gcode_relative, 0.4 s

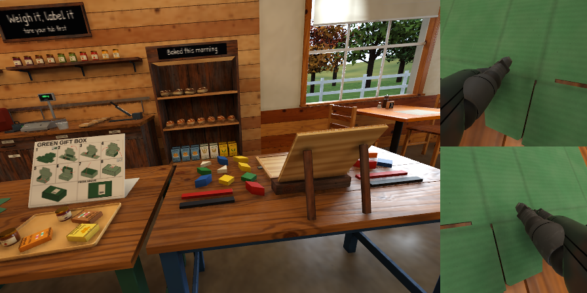R 415 -184 799, -24 -19 -95, 75 58 -31, 24, tips 46 87 62, 22 120 81, 3 128 87, -15 121 81, -33 103 71. L 419 180 807, -30 25 -92, -73 57 39, 24, tips 46 -87 63, 22 -118 84, 3 -128 86, -15 -122 81, -34 -105 70. Base. Camera -138 -1131 1225, 95 -4 -31, -7 -99 -8

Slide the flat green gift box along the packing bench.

T1 G91 G1 X-2.7 Y0.3 Z-0.5 A0.1 B-0.1 C0.1 S23.6
T1 M100 (middle) 0.6 0.9 -0.9
T2 G91 G1 X-3.5 Y0.1 Z0.2 A-0.3 B-0.3 C0.2 S22.5
T2 M100 (middle) 0.8 -1.2 -0.4
